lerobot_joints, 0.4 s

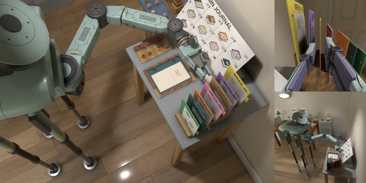R joints -67 83 89 99 9 44 87, 783 -80 1005, 25 -97 0, -97 -25 0, 18. Torso joints 618. Base. Camera 425 -567 2198, 5 37 -93, 98 -22 -3
{"j1.pos": -67.5, "j2.pos": 83.4, "j3.pos": 88.8, "j4.pos": 99.3, "j5.pos": 8.9, "j6.pos": 43.7, "j7.pos": 86.7, "grip.pos": 15, "t1.pos": 617.7, "forward.pos": 0.0, "left.pos": 0.0, "turn_left.pos": 0.0}

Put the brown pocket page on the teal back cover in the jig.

{"j1.pos": -65.7, "j2.pos": 82.1, "j3.pos": 89.3, "j4.pos": 99.3, "j5.pos": 9.6, "j6.pos": 41.7, "j7.pos": 87.3, "grip.pos": 15, "t1.pos": 617.6, "forward.pos": 0.1, "left.pos": 0.0, "turn_left.pos": 0.0}
